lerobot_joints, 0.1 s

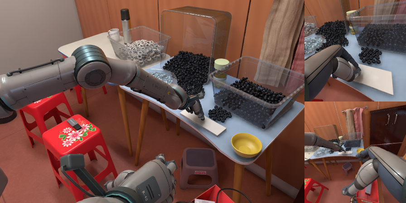R joints 124 55 64 123 109 29 -139, 450 37 309, -28 67 -69, 91 41 3, 93, tips 15 -10 122, 21 103 119, 4 105 123, -13 105 119, -28 101 98. L joints 104 17 -17 58 -58 -9 131, 701 511 40, 48 -12 -87, -24 -97 0, 0, tips 17 -38 122, 16 -58 121, 6 -34 78, -8 -29 71, -17 -31 63. Torso joints 737. Camera 484 -259 686, 1 81 -58, 100 -6 -6
{"right_j1.pos": 124.4, "right_j2.pos": 54.6, "right_j3.pos": 63.6, "right_j4.pos": 123.1, "right_j5.pos": 109.2, "right_j6.pos": 28.5, "right_j7.pos": -138.9, "right_grip.pos": 100, "right_thumb_x.pos": 14.8, "right_thumb_y.pos": -9.7, "right_thumb_z.pos": 122.0, "right_index_x.pos": 21.3, "right_index_y.pos": 103.4, "right_index_z.pos": 119.1, "right_middle_x.pos": 3.9, "right_middle_y.pos": 105.1, "right_middle_z.pos": 122.9, "right_ring_x.pos": -12.6, "right_ring_y.pos": 105.4, "right_ring_z.pos": 119.5, "right_little_x.pos": -28.4, "right_little_y.pos": 101.5, "right_little_z.pos": 98.4, "left_j1.pos": 103.9, "left_j2.pos": 16.7, "left_j3.pos": -16.9, "left_j4.pos": 57.9, "left_j5.pos": -58.3, "left_j6.pos": -9.3, "left_j7.pos": 131.2, "left_grip.pos": 0, "left_thumb_x.pos": 16.6, "left_thumb_y.pos": -38.3, "left_thumb_z.pos": 121.8, "left_index_x.pos": 16.4, "left_index_y.pos": -57.8, "left_index_z.pos": 121.2, "left_middle_x.pos": 6.4, "left_middle_y.pos": -33.9, "left_middle_z.pos": 78.2, "left_ring_x.pos": -8.2, "left_ring_y.pos": -29.4, "left_ring_z.pos": 71.2, "left_little_x.pos": -17.3, "left_little_y.pos": -30.9, "left_little_z.pos": 63.4, "t1.pos": 737.4}

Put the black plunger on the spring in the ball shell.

{"right_j1.pos": 124.4, "right_j2.pos": 54.6, "right_j3.pos": 63.6, "right_j4.pos": 123.1, "right_j5.pos": 109.2, "right_j6.pos": 28.5, "right_j7.pos": -138.9, "right_grip.pos": 100, "right_thumb_x.pos": 14.8, "right_thumb_y.pos": -9.7, "right_thumb_z.pos": 122.0, "right_index_x.pos": 21.3, "right_index_y.pos": 103.4, "right_index_z.pos": 119.1, "right_middle_x.pos": 3.9, "right_middle_y.pos": 105.1, "right_middle_z.pos": 122.9, "right_ring_x.pos": -12.6, "right_ring_y.pos": 105.3, "right_ring_z.pos": 119.5, "right_little_x.pos": -28.4, "right_little_y.pos": 101.5, "right_little_z.pos": 98.4, "left_j1.pos": 103.7, "left_j2.pos": 16.7, "left_j3.pos": -17.0, "left_j4.pos": 57.8, "left_j5.pos": -58.3, "left_j6.pos": -9.2, "left_j7.pos": 131.2, "left_grip.pos": 0, "left_thumb_x.pos": 16.5, "left_thumb_y.pos": -41.0, "left_thumb_z.pos": 120.3, "left_index_x.pos": 16.2, "left_index_y.pos": -55.7, "left_index_z.pos": 120.6, "left_middle_x.pos": 6.4, "left_middle_y.pos": -33.9, "left_middle_z.pos": 78.0, "left_ring_x.pos": -8.4, "left_ring_y.pos": -29.4, "left_ring_z.pos": 69.7, "left_little_x.pos": -16.8, "left_little_y.pos": -30.9, "left_little_z.pos": 64.8, "t1.pos": 737.4}
